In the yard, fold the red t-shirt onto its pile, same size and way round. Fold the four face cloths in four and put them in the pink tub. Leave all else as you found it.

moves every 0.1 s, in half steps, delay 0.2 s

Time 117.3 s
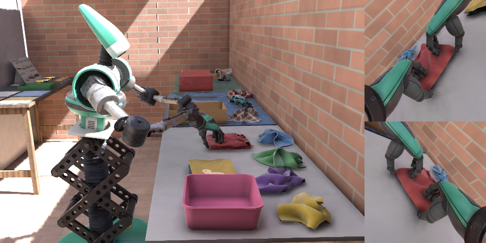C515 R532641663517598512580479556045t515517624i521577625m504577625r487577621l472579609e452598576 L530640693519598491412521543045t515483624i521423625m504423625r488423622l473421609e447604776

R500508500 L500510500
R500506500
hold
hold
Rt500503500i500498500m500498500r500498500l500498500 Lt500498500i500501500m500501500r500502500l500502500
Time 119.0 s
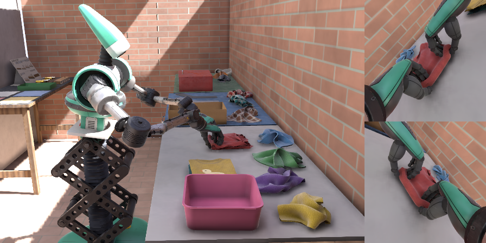C515 R533643664517598512580479556019t516529625i521563626m504563626r487563622l472564609e453598578 L531642693519598491412521543024t515474624i521435626m503435625r488437622l472436609e448605775

R503502501t499506500i500491499m500493499r500495500l500495500 Lt500495500i500507500m500506500r500506500l500505500
Rt500507500i500492499m501492499r501494500l500495500 L502502499t500494500i500508499m500507499r500506500l500505500
Rt500508499i500492499r501494500l501495500 Lt500494500i500508499m500507499r500506500l500505500
Rt500504499i500492498m500492499r500494500l501495500 Lt500493499i500509499m500507499r500506499l500505500
Rt500514496i499491497m500494497r500493499l500494500 Lt500491499m500507499r500506499l501506500
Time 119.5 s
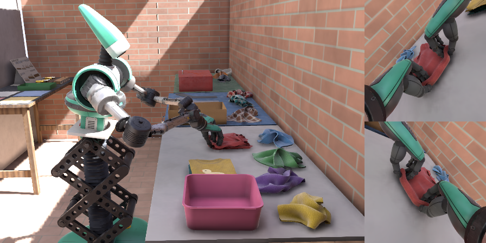C515 R534643664517598512580479556008t515533626i521555627m504556627r487555622l472556609e453599578 L531642692520598490412522542013t515469625i521441626m504441626r488446622l472443609e448605775

Rt502529489i498485494m501490495r500495499 Lt500489497i499507497m500504498r500503499l501503500
Rt504542481i497479490m501488493 Lt502475491i498515494m501508496r500502500l501503500
Rt504544478i497476489m501487493 Lt504462482i497522490m501512494
Lt505459479i497525489m501513494
Ri497475488
